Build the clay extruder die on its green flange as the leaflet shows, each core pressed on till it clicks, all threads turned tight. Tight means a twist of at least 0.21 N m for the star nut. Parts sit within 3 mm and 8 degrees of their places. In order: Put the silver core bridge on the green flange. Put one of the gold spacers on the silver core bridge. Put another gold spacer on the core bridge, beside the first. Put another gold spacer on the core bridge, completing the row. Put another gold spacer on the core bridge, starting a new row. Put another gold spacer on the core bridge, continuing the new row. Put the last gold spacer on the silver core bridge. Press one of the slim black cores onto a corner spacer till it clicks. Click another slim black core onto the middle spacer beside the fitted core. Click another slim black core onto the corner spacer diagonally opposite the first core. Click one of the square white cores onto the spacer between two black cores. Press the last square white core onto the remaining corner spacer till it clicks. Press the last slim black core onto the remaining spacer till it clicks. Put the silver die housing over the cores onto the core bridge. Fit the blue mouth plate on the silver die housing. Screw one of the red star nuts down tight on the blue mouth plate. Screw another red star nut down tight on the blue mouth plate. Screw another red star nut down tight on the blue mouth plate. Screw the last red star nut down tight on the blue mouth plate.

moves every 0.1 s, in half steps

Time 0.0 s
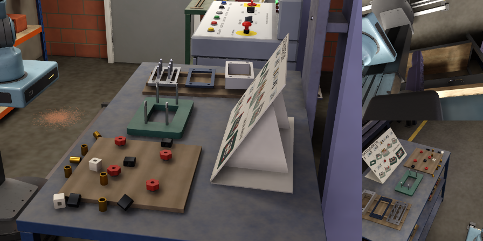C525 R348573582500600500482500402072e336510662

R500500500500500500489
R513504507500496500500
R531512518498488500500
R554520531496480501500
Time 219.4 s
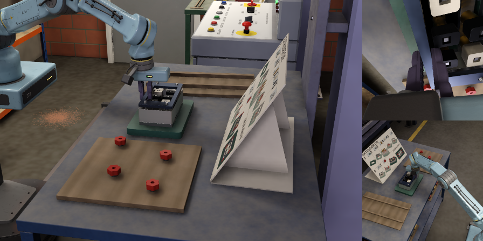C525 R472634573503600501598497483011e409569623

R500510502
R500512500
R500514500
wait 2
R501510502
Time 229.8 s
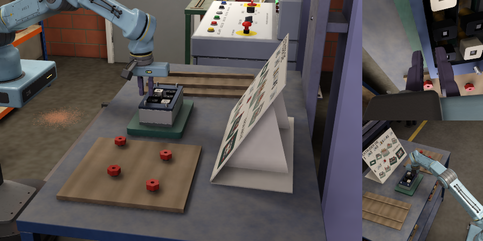C525 R472629573503600501598498483017e409565624

R500450502e498454501
R500444500e498452501
R500448500e498454500
R500458500e500456500
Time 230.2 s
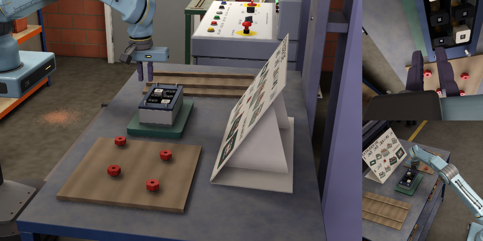C525 R472618573503600501598498483017e408555624

R500472500e502460500
R500488500
hold
hold
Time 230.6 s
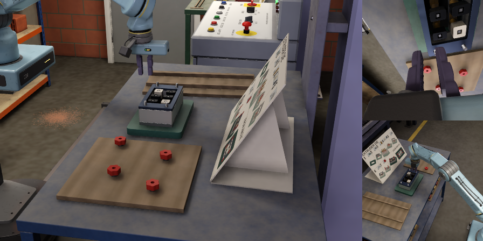C525 R472615573503600502598498483017e409550624

hold
hold
B500499500
B500493500
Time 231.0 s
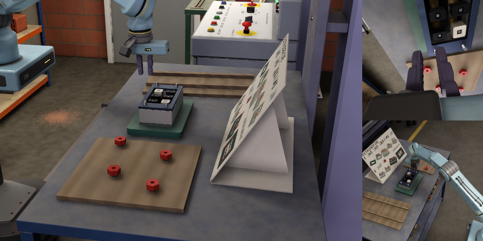C525 R472614573503600502598498483017e409550624

B500482500
B500469500
B500457500
B500448500
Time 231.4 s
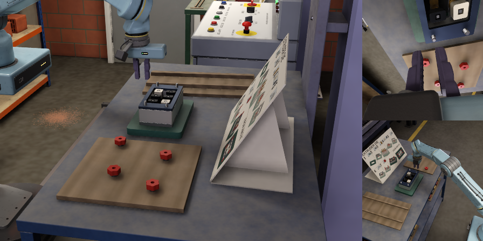C525 R470614561503600501598498483017e406550612

B500442500
B500439500
B500440500
B500444500
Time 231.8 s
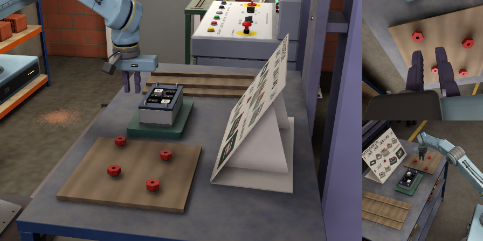C525 R465614535503600502598498483017e402550586

B500451500
B500459500
B500470500
B500482500
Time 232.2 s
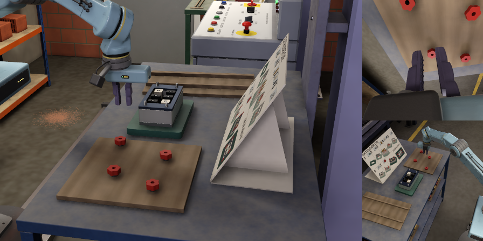C525 R462614517503600502598498483017e399550568

hold
hold
hold
hold
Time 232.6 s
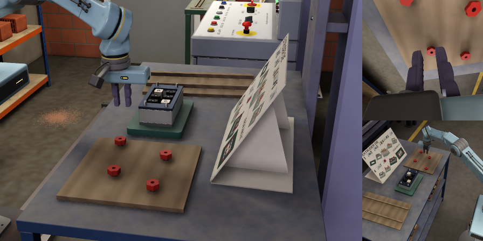C525 R462614516503600502598498483017e399550567

hold
hold
R494518509500494500528
R488538518500484500500
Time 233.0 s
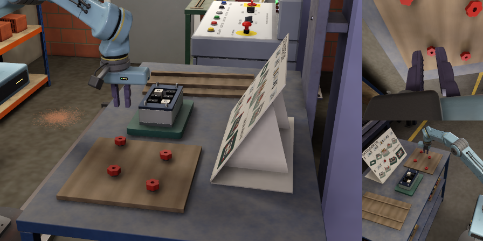C525 R461616516503600502599498484017e398549567

R481558526498476501500
R476572531498470501500
R475580537498468501500
R475578535498468501500
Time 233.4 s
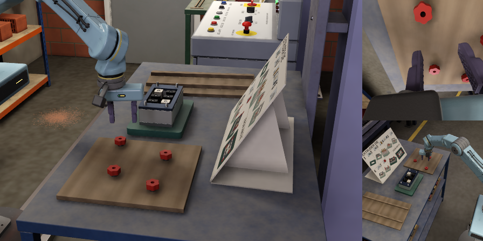C525 R457631523501600501600499505045e398546569

R478564532500472502500
R485542521500482502500
R491522510500492500500
hold
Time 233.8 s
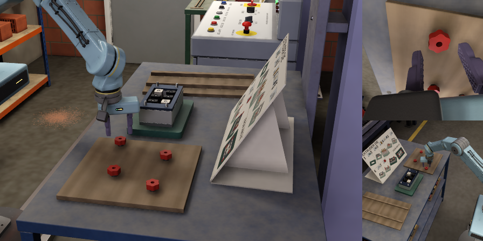C525 R453641528500600500598500520045e398546570

hold
hold
hold
R506512501
R512524503500498500493
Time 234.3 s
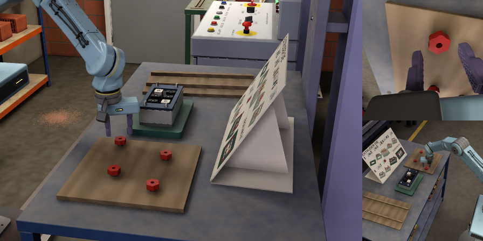C525 R454642528500600500598500520045e398546569

R510534502
R504532501
R502518500
R504506501
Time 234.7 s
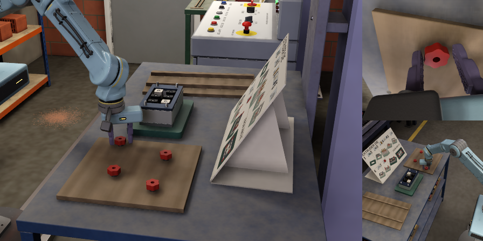C525 R455648528500600501598500521038e400551568

hold
hold
R500500500500500500462
hold
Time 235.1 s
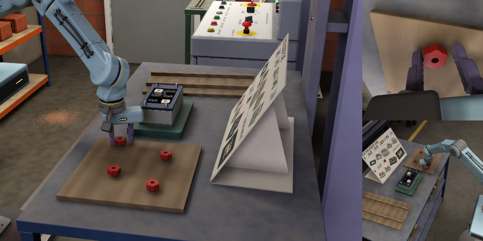C525 R455648528500600500598500521036e400551569

hold
hold
hold
hold
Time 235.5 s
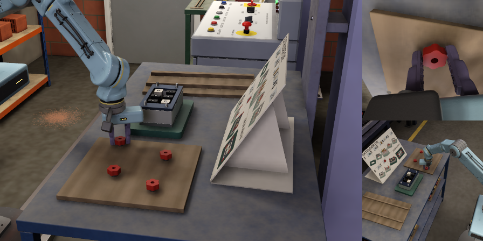C525 R455648529500600500598500521029e400551569

hold
hold
R500494500
R500476500
R501456502
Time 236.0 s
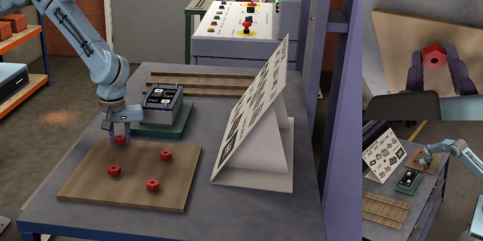C525 R456646528500600500598500521029e400550569

R503434505e491464521
R509420514
R522426538500498502500
R535446562500496502500
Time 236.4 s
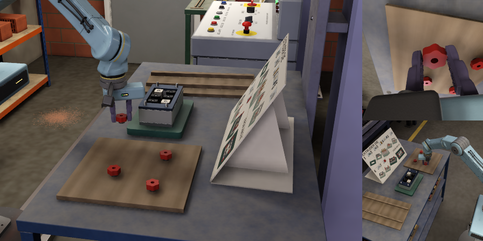C525 R458630532500600500598500521029e398542574

R547468581500494500500
R551486590500494500500
R552494592500494500500
R554498593500494500500
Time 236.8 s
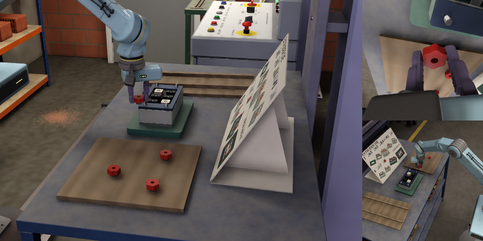C525 R469626551500600500597500526029e402541585

R553498590500494500500
R554500593500494500500
R554500593500494500500
R554498593500494500500
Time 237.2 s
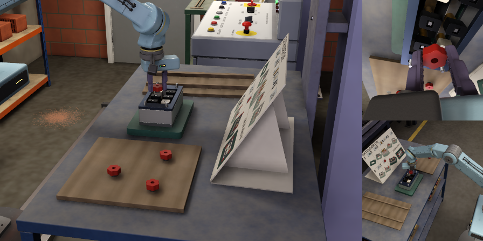C525 R481625571500600500595500530029e408545595

R551498590500496500500
R549498588500496500500
R539498571500496498500
R527500550500496498500
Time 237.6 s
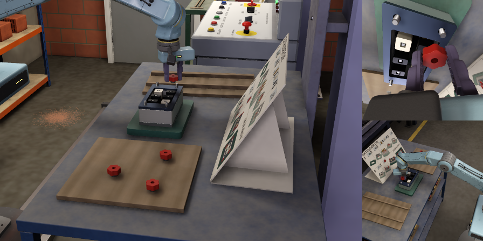C525 R491625589500600500594500533029e414553604

R515500524500498500500
hold
hold
hold
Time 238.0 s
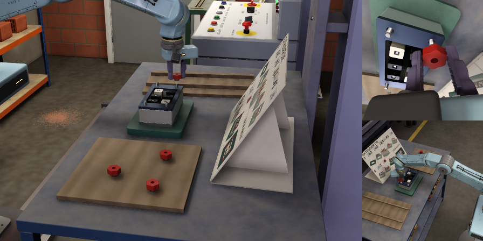C525 R493625592500600500594500534029e415556606

hold
R500508498504500501500
R501516496506500501500
R501522496
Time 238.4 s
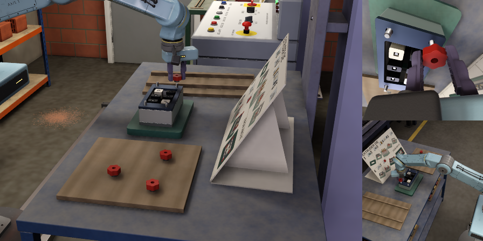C525 R493627592499600502594500534029e415557605

R500520500502506500500
R499512506500542500500e502500517
R498506510500582500500
R499502512500600500500
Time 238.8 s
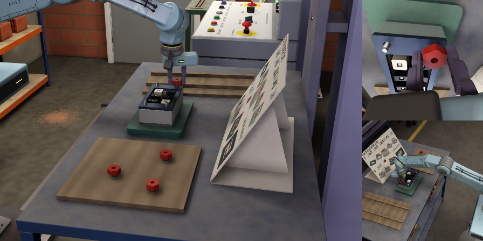C525 R493630593500600503600500503029e416557607

R501502513500602502500
R504502511500602502500
R506502510500604502500
R508502508500606502500
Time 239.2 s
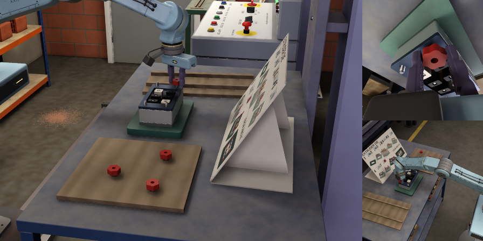C525 R494630596502600502574500432029e416557613

R511502507501608502500
R511502505501606502500
R512502503501606502500
R512502501501606502500e511538513
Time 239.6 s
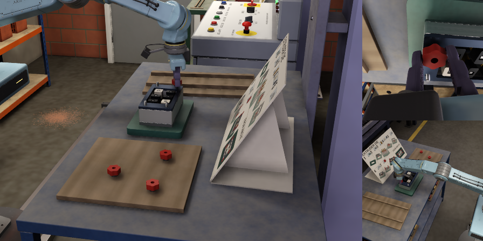C525 R497630597503600500502500400029e418562617

R513502497502606500500
R512502494502606500500
R510502492502606500500
R509502490502604500500
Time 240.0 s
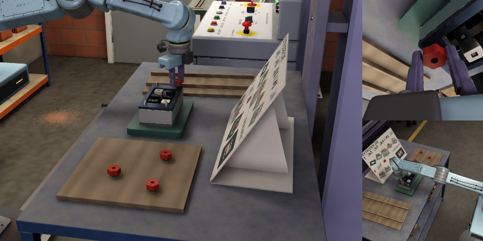C525 R500630596502600498430500429029e420569617

R507502489502602500500
R505502489502602500500
R503502488502602500500
R501502486502604500500
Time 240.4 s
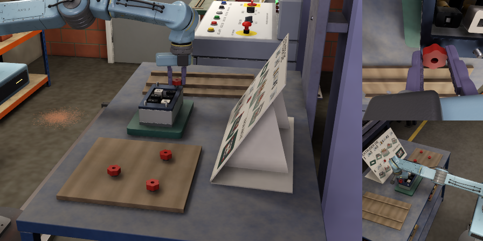C525 R500630593500600497400500498029e421576613

R499502487502602500500
R496502489500602500500
R494502488500606500500
R492502490502608500500
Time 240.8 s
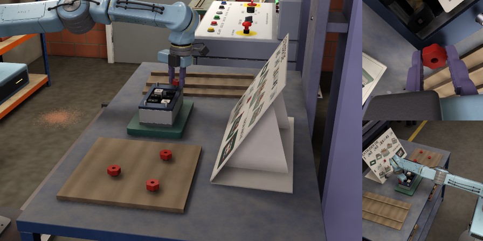C525 R499630590498600498428500570029e421578611

R490502491500608500500
R489502495500612500500e499488531
R488502497500612500500
R488502499500612500500
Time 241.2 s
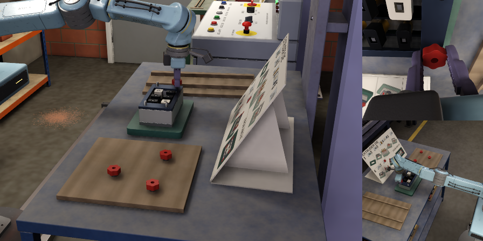C525 R497630589497600500503500600029e421576616

R487502503500612500500
R491502504500600500500
R495502503502558500500
hold
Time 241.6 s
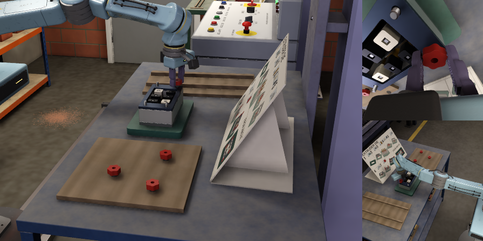C525 R494630590498600502564500577029e420574622

hold
R499502498499500498510
R499500496497492495508
R504500493499452498500
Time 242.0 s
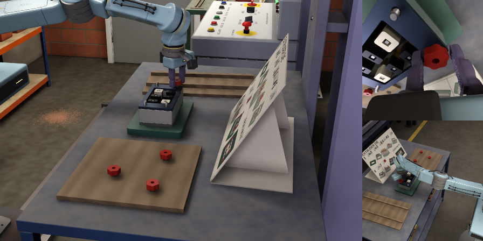C525 R494630590500600500563500578037e420573624

R510498492500410498500
R514500491500392498500
R517500498500388500500
R518500502500388500500
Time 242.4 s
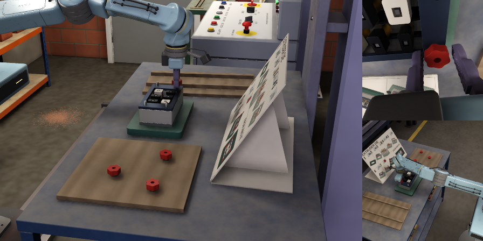C525 R497630589500600500494500600037e420573617

R518500504500388500500
R515500508500390500500
R512500511500392500500
R509500512500396500500
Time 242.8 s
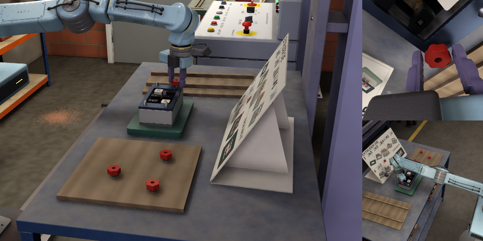C525 R500630590500600500422500562037e421578609

R507500516500396500500
R503502515500398500500
R500500518500398500500
R498498518500398500500
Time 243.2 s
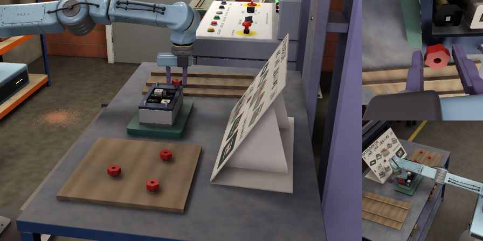C525 R501630594500600500401500490037e421579609

R495500513500398500500e497474530
R491500514500398500500e498468536
R491498514500400500500
R488500509500400500500
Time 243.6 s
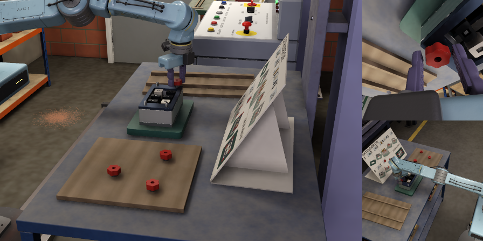C525 R500630597500600500436500423037e420573615

R486500507500398498500
R484500507500396498500
R484500500500394500500
R482500496498392500500
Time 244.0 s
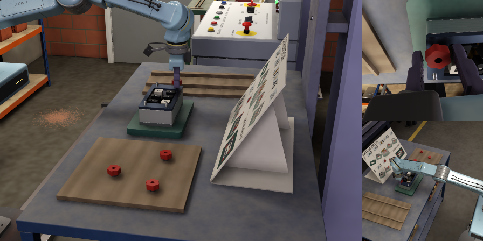C525 R496630598500600501509501400037e418564617

R483498494498394500500
R485498492500394500500
R488500489500394500500
R491500486500394498500e494482482
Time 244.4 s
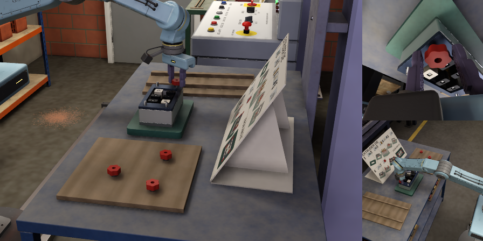C525 R493630596500600500578500438037e416558614

R493500486500394498500
R498500483500392500500
R500498482500394500500
R503500486500410500500
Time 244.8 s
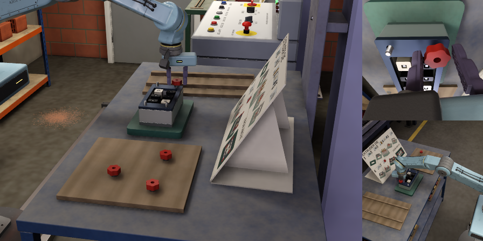C525 R492630592500600500599500513037e415556608

R505500495500452500500
R504500501500502500463
R502500509500556500500
R499500512500592500500
